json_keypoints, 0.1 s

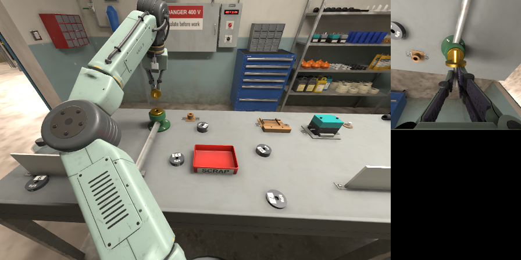R 779 291 200, 21 23 -95, -40 91 13, 9. Base. Camera 241 17 417, 78 16 -60, 20 -98 0
{"arm": {"points": [753.5, 263.7, 314.1, 784.6, 278.2, 198.2, 773.2, 304.4, 202.0]}, "base": [0.0, 0.0, 0.000]}

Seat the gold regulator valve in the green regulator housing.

{"arm": {"points": [750.1, 255.9, 302.8, 785.1, 284.3, 191.1, 773.2, 300.2, 193.2]}}
